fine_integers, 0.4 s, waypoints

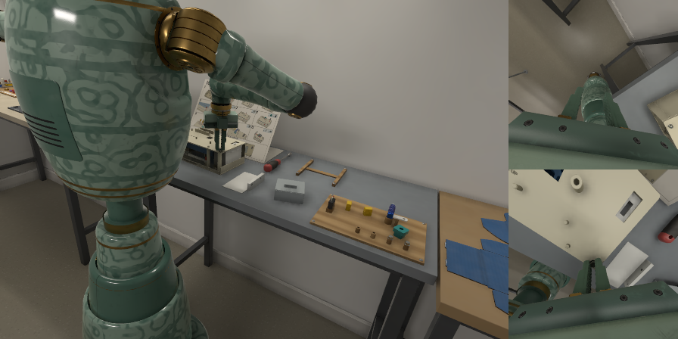R 331 -93 965, 1 0 -100, 72 -70 0, 9. L 254 388 1023, 0 0 -100, 61 -79 0, 38. Base. Camera -461 -666 1332, 80 43 -42, 50 -86 7
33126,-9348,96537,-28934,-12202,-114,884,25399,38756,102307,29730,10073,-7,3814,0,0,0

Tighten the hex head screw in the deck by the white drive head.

33129,-9422,96510,-31296,2682,-45,0,25405,38719,102317,29734,10073,-10,3814,1,2,1
